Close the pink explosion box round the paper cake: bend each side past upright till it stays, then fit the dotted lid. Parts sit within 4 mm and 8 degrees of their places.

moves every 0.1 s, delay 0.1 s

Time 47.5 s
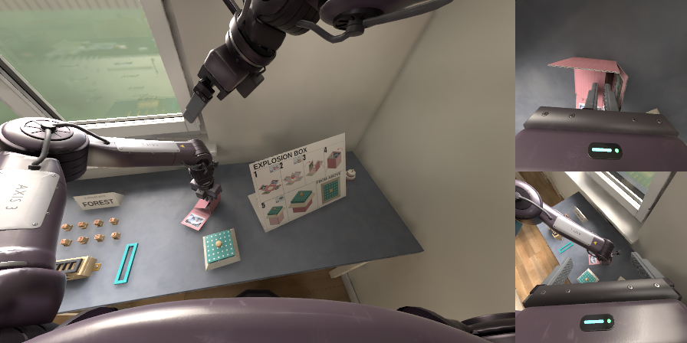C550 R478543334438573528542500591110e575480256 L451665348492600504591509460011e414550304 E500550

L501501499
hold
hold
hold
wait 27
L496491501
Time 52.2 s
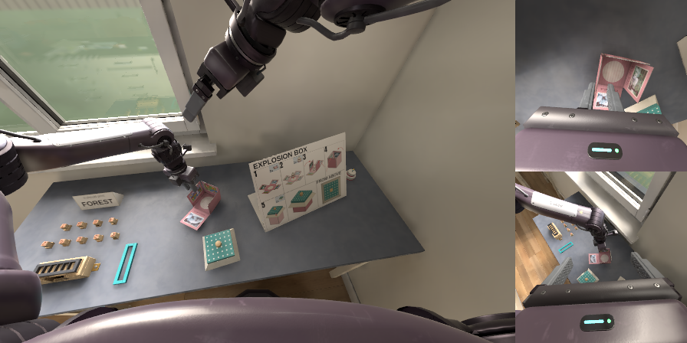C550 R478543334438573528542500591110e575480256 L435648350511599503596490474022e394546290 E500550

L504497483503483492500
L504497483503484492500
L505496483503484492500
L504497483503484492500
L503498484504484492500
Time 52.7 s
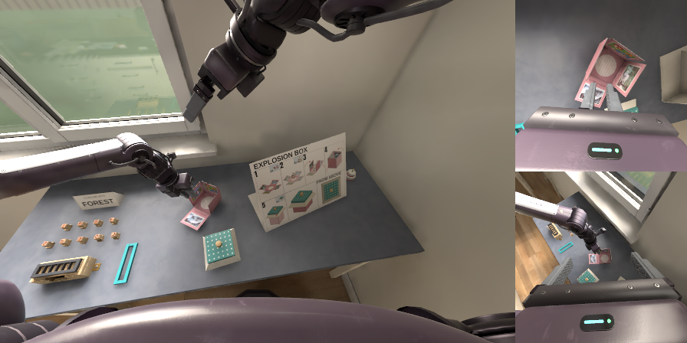C550 R478543334438573528542500591110e575480256 L437647342524596514597476504019e383549275 E500550

L502499484504484492500
L502500485503484491500
L501501486503484491500
L500503486503484492500
L500504485503484492500
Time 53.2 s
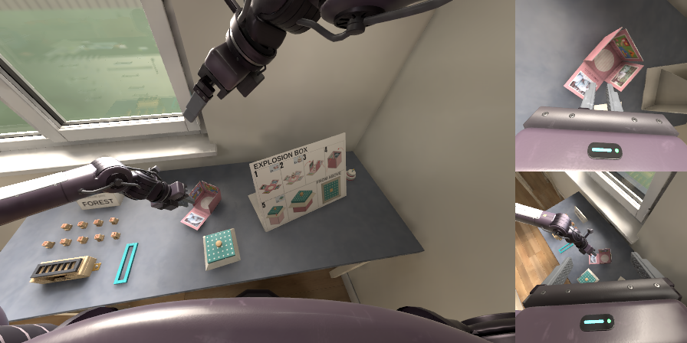C550 R478543334438573528542500591110e575480257 L438647334532590529586460531019e376552259 E500550

L499506485503484492500
L498508485503484492500
L496510485503484492500
L495512485503484492500
L495513486503484492500
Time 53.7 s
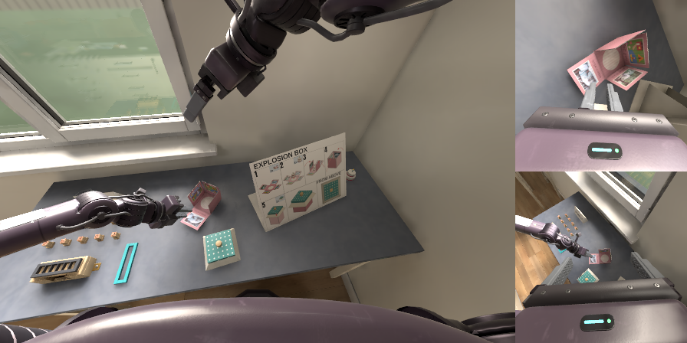C550 R478543334438573528542500591110e575480257 L436653326534583544566446552019e373554246 E500550

L495514487503483492500
L495514487504484492500
L494515487504484492500
L494515488503484492500
L494513489503486493500
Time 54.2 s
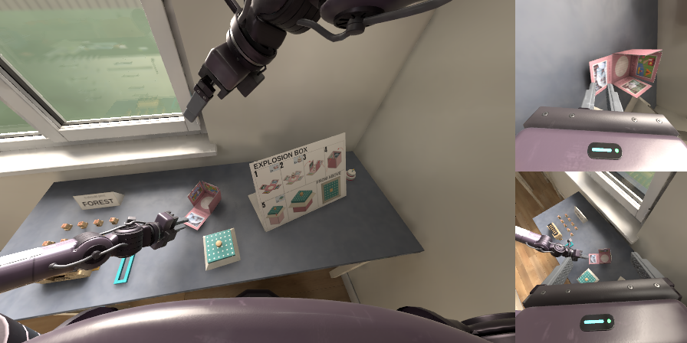C550 R478543334438573528542500591110e575480257 L432661320530575559538434565019e372555242 E500550

L497507493502492496500
L500502497501497499500
hold
hold
L504505503500499500500
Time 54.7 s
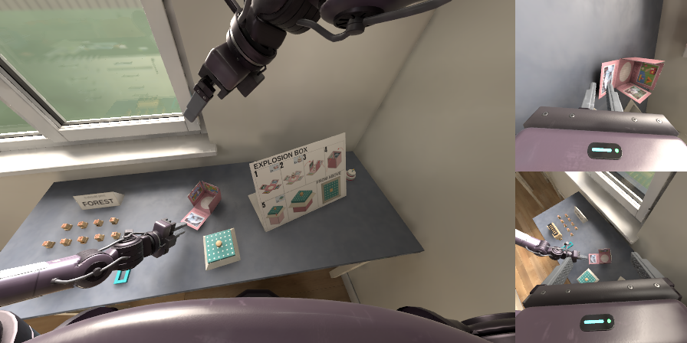C550 R478543334438573528542500591110e575480257 L431663318528573562530432567019e372556242 E500550

L507511508500498500500
L507513510
L506511510
L505507508
L504502505
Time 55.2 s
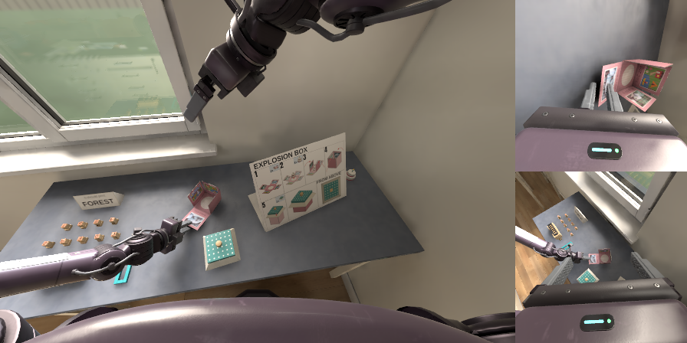C550 R478543334438573528542500591110e575480257 L434669323527573562529432567019e374560251 E500550

L502500503500500500495
L502500501
hold
hold
L501500501501500500500
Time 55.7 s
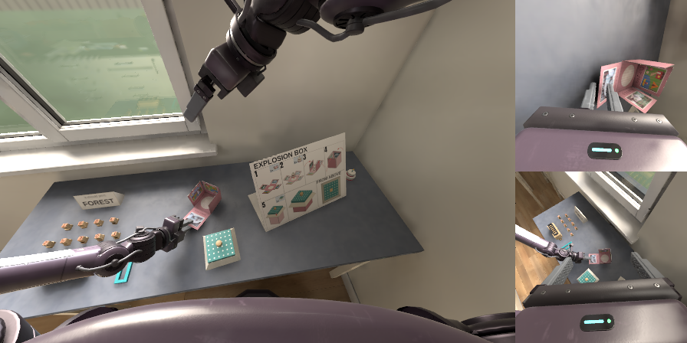C550 R478543335438573528542500591110e575480257 L434669324527573562529432568014e374561252 E500550

L501500500501500500496
hold
L501499498500500500497
hold
L501500498500500500497
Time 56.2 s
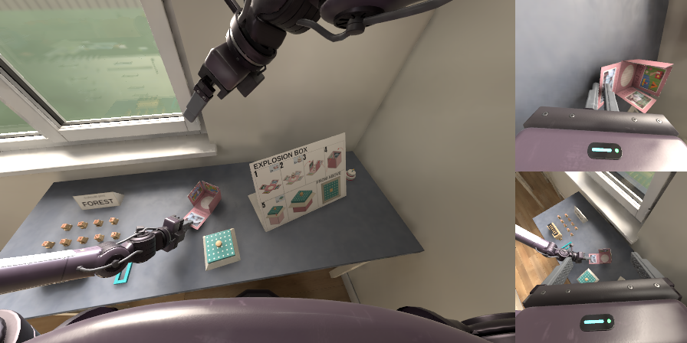C550 R478543334438573528542500591110e575480257 L434669324527573563529431567009e374561252 E500550

L501500499499500500500
L501497499495500502500
L502494500491500504500
L502491502488500505500
L503487504485500506500
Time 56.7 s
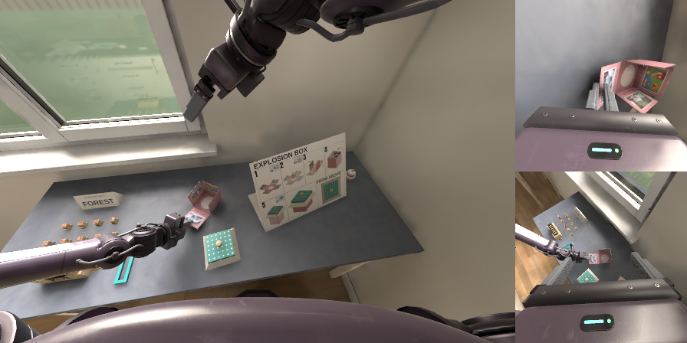C550 R478543334438573528542500591110e575480257 L435667325524580555532440574008e374559252 E500550

L504485506484500507500
L505484508483501507500
L506484511483501507497
L506484514483500508500
L507486516483499508500
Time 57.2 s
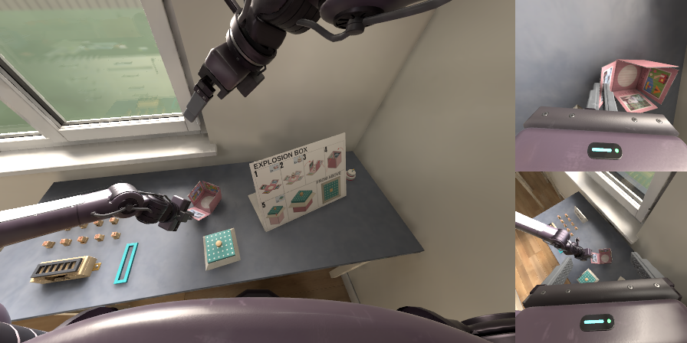C550 R478543334438573528542500591110e575480257 L437659330513595528538469587005e379556267 E500550

L509488517483500508504
L509492517483500508500
L509495518483500507504
L509499517483500507500
L509501517485500507504
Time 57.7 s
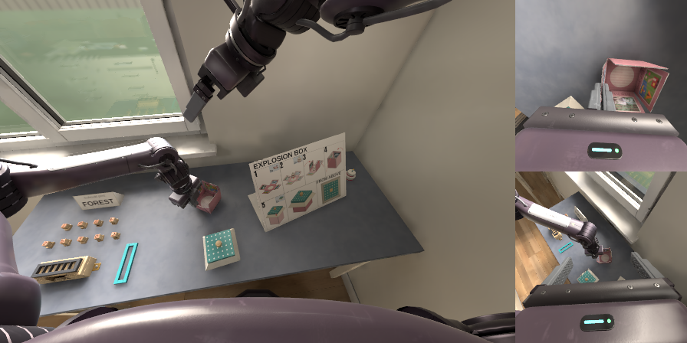C550 R478543334438573528542500591110e575480257 L440654340499600497540503592002e396555292 E500550

L510504518491500504500e540498531
L510507519497499502504
L511511520502500500504
L510513519503500499504
L509516517503500499504
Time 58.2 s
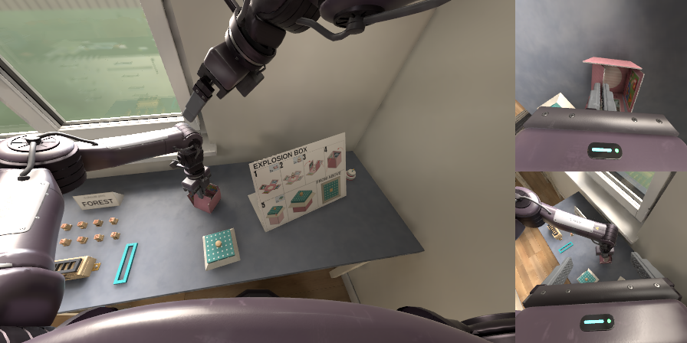C550 R478543334438573528542500591110e575480256 L445657351495599490539511591005e412556303 E500550

L508517515503500499504
L506517511502500499504
L505516507502500499504
L503511503501500499504
L502505500501500500504
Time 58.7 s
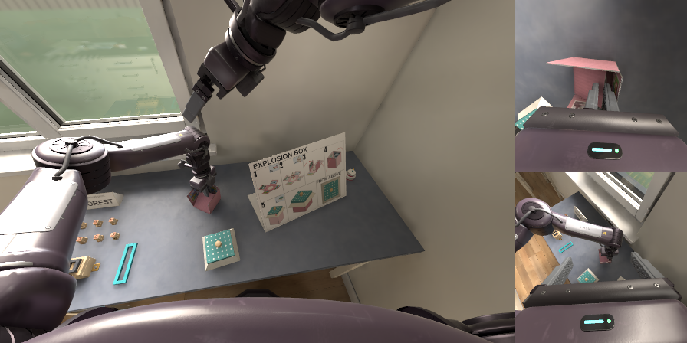C550 R478543334438573528542500591110e575479256 L448664356496600491539510591010e418560305 E500550

hold
hold
hold
hold
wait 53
R514507504500502500497e512505509 L499491494502500499500
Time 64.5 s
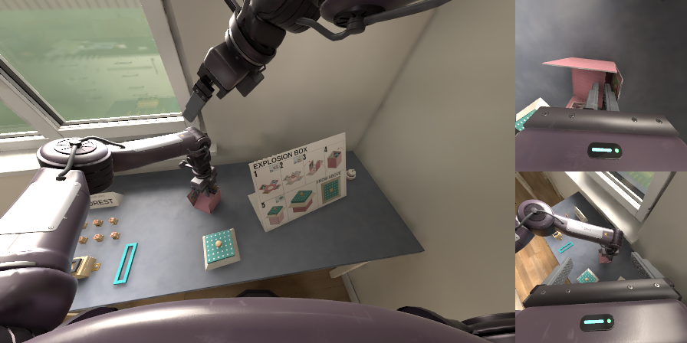C550 R478543334438573528542500591110e575480256 L448664356496600491539510591010e419560305 E500550

R529516509499504499494e525510514 L496482489
R540522512499505499500e533516516 L494478483502500499500
R546525514499505499490e536521516 L492479477502500499515
R547526515499506499500e537524516 L490483474502501499500
R547526515499506499495e536527516 L490489474502501498500
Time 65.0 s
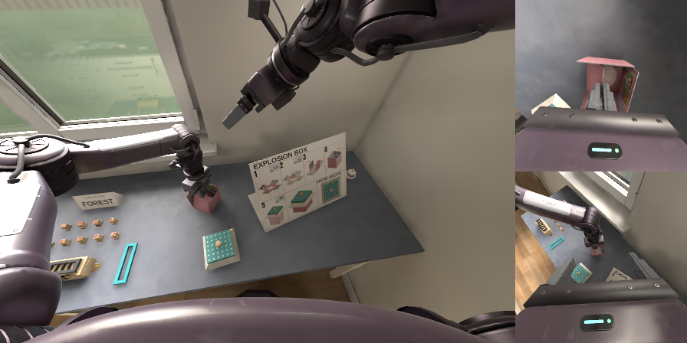C550 R499555341442575532550501587100e593489263 L444654347497600495540505592003e403554297 E500550

R546527515498506499500e534529514 L492494477505500497500
R546527515498506498496e532532512 L493497482507500497500
R546526515499506498500e530534510 L496499490505500498500
R547526515499507499496e528535508 L500498497
R547527516499507499500e525536507 L501492499
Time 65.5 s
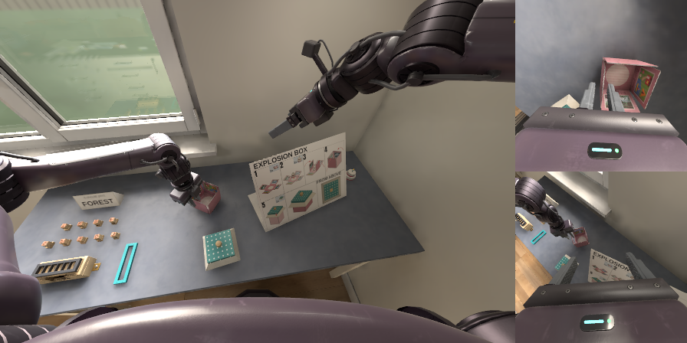C550 R524570350447577537559502580088e612507267 L441652339501600504540496592022e393553289 E500550

R548528516499506498496e522536505 L499484499500500500506
R547527515499506498500e519535503 L490477495504501499500
R545526514499506499496e516533501 L479474490507503497510
R544525513499506499500e513529500 L467477486511505496500
R544526513498507498496e509523500 L460484483514506496512
